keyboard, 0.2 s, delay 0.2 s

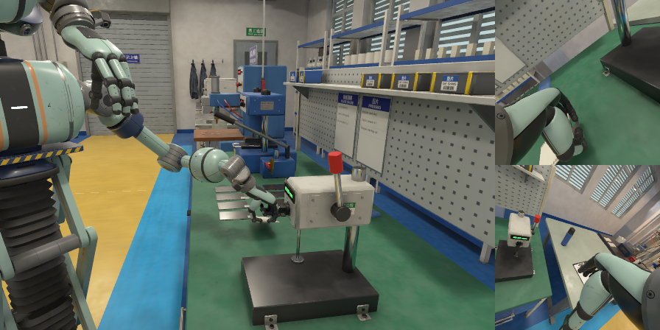R -242 52 561, 0 100 0, 81 0 -59, 96, tips 15 -12 123, 21 106 124, 4 106 125, -13 107 122. L 60 471 940, 0 100 0, -99 -1 -15, 5, tips 19 -32 106, 18 -61 109, 6 -44 71, -10 -40 63. Camera 538, 0 27 96, 100 -1 0

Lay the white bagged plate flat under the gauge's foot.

L> a5 r3 s31 x5
